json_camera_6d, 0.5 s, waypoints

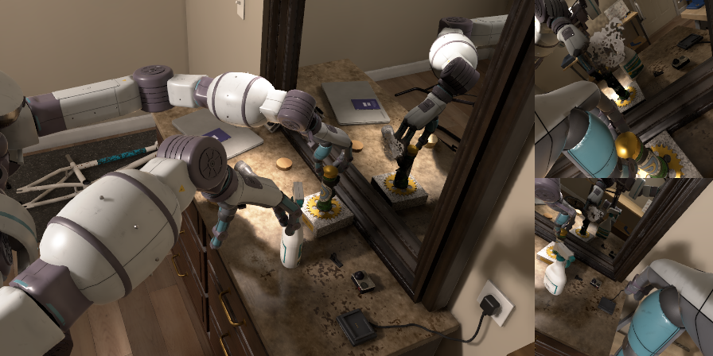R -28 103 986, -5 75 66, 92 -21 32, 119, tips 21 -14 152, 30 130 154, 6 130 155. L 183 -28 1490, -3 72 69, -92 25 -31, 38, tips 21 -27 153, 30 -87 154, 6 -84 154. Base. Camera 2052, 5 -75 -66
{"right": {"position": [-0.028, 0.103, 0.986], "rotation": [-0.378, -0.627, 0.682, 0.924, -0.213, 0.316], "gripper": 0.119, "thumb": [0.021, -0.014, 0.152], "index": [0.030, 0.130, 0.154], "middle": [0.006, 0.130, 0.155]}, "left": {"position": [0.183, -0.028, 1.490], "rotation": [0.398, 0.641, -0.657, -0.917, 0.253, -0.308], "gripper": 0.038, "thumb": [0.021, -0.027, 0.153], "index": [0.030, -0.087, 0.154], "middle": [0.006, -0.084, 0.154]}, "base": [0.000, 0.000, 0.000]}

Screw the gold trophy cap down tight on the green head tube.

{"right": {"position": [-0.029, 0.103, 0.986], "rotation": [-0.377, -0.625, 0.683, 0.925, -0.212, 0.317], "gripper": 0.119, "thumb": [0.021, -0.014, 0.152], "index": [0.030, 0.130, 0.154], "middle": [0.006, 0.130, 0.155]}, "left": {"position": [0.183, -0.027, 1.489], "rotation": [-0.031, 0.665, -0.746, -0.999, -0.036, 0.009], "gripper": 0.022, "thumb": [0.021, -0.036, 0.151], "index": [0.030, -0.081, 0.153], "middle": [0.005, -0.082, 0.154]}, "base": [0.000, 0.000, 0.000]}
